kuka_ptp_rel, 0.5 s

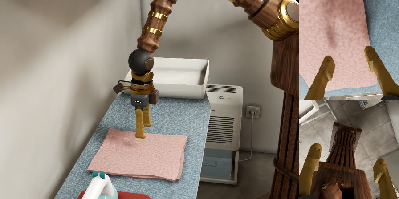R joints 130 12 83 95 129 89 -100, 365 14 1193, 0 0 -100, 0 -100 0, 100. L joints 141 40 -64 101 35 -30 -57, 158 666 914, -6 6 -100, 69 -72 -8, 60. Torso joints 421. Camera -731 1180 1566, 75 -46 -48, -54 -84 -4

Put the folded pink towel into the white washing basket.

L: PTP_REL {A1 0.00, A2 0.42, A3 0.76, A4 0.41, A5 0.30, A6 0.79, A7 0.37}
